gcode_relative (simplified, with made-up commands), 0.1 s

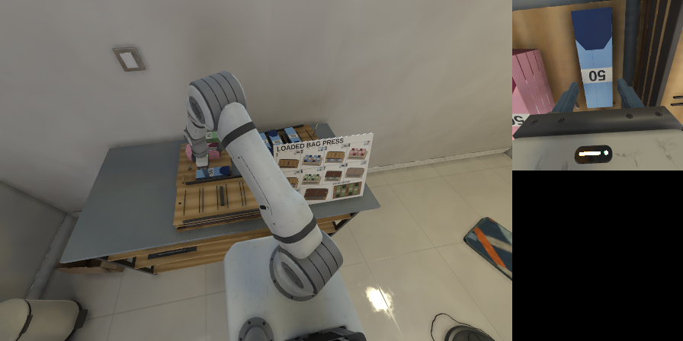R 564 281 51, 0 1 -100, -100 1 0, 67. Base. Head -10 53. Camera -3 137 755, 59 -11 -80, -18 -98 0

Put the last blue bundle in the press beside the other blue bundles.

G91 G1 X0.0 Y-0.1 Z-5.6
